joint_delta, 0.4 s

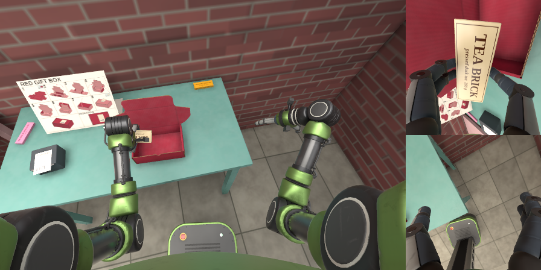R joints 26 7 113 46 -106 87, 530 -342 250, 34 -7 -94, -20 -98 0, 126, tips 0 -87 138, 12 86 139, -12 86 139. L joints 8 2 106 -7 -108 -11, 552 299 167, 62 7 -78, -78 8 -62, 53, tips 0 35 145, 12 -36 146, -12 -35 147. Torso joints 767. Base. Camera 100 -3 936, 50 -2 -86, -4 -100 0

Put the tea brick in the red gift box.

Rt500499499i500500499m500500500 L412567372583470671485t500487497i500509499m500512498 B500500500
